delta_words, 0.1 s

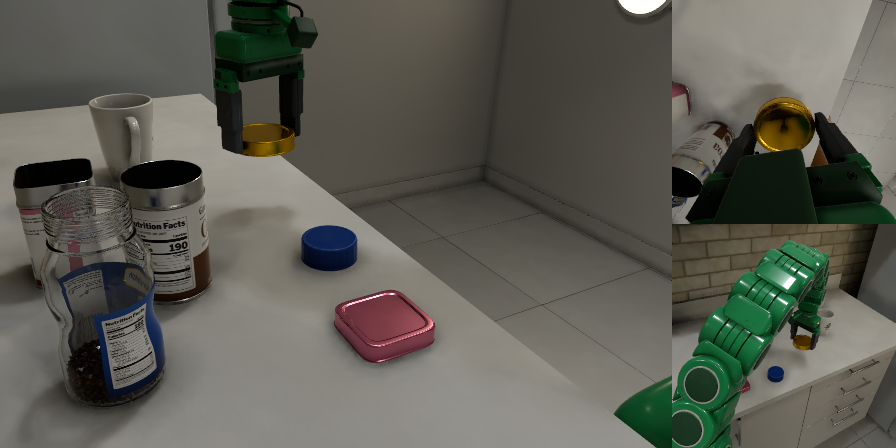R -86 228 712, -1 100 0, 67 0 74, 84. Camera 343, 1 44 90, 100 -2 0

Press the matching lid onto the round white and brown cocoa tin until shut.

R left 12 up 37 near 27 tipaway 0 close 10
